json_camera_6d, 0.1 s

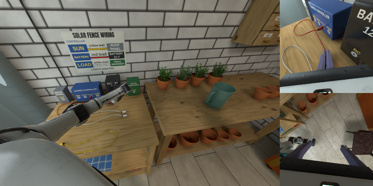R 558 242 66, 0 79 61, 87 30 -39, 128. L -276 76 774, -69 40 60, 31 -59 75, 2. Base. Head 30 38. Camera 1354, 0 -79 -61
{"right": {"position": [0.558, 0.242, 0.066], "rotation": [0.497, -0.531, 0.686, 0.868, 0.303, -0.394], "gripper": 0.128}, "left": {"position": [-0.276, 0.076, 0.774], "rotation": [-0.649, -0.707, -0.280, 0.315, -0.585, 0.747], "gripper": 0.002}, "base": [0.000, 0.000, 0.000], "head": [0.521, 0.658]}

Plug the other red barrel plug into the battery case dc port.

{"right": {"position": [0.558, 0.242, 0.066], "rotation": [0.497, -0.531, 0.686, 0.868, 0.304, -0.394], "gripper": 0.128}, "left": {"position": [-0.272, 0.083, 0.766], "rotation": [-0.662, -0.679, -0.317, 0.248, -0.598, 0.763], "gripper": 0.000}, "base": [0.000, 0.000, 0.000], "head": [0.519, 0.659]}
